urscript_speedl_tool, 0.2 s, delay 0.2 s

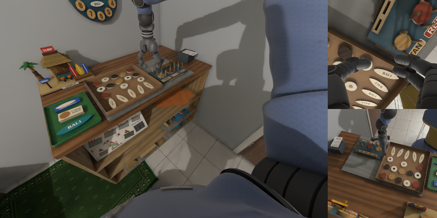R -88 357 683, -1 100 1, 92 1 -38, 48, tips 0 -36 159, 15 34 160, -15 34 160. Base. Camera 455, 0 74 67, 100 0 0

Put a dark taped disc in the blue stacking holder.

speedl(in_tool([-0.153, -0.171, 0.021, -0.01, 0.00, 0.02]), a=5)
rq_move(174)
set_thumb([0.000, 0.000, 0.000])
set_index([0.000, 0.000, 0.000])
set_middle([0.000, 0.000, 0.000])
set_base([0.000, 0.000, 0.00])
